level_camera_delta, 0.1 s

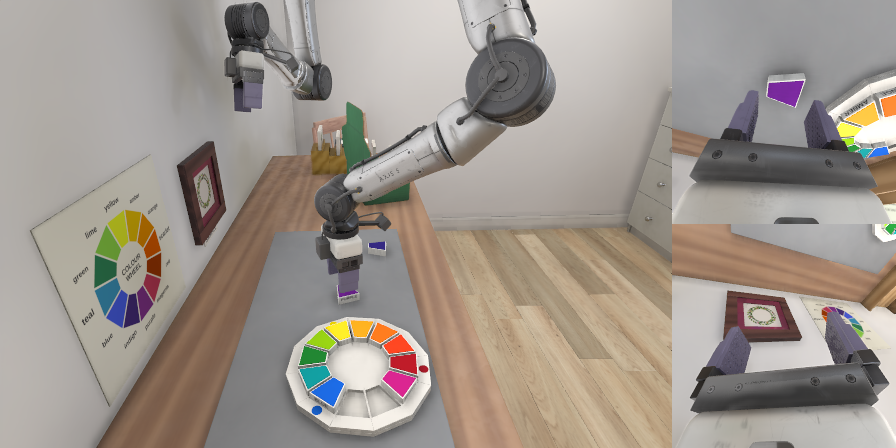R -206 146 900, -8 96 -28, 42 -22 -88, 94. L -4 450 654, 0 100 0, 32 0 -95, 58. Base. Camera 514, -2 45 89, 100 4 0

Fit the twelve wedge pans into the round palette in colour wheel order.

R500500500 L500505501501500501500 B500500500
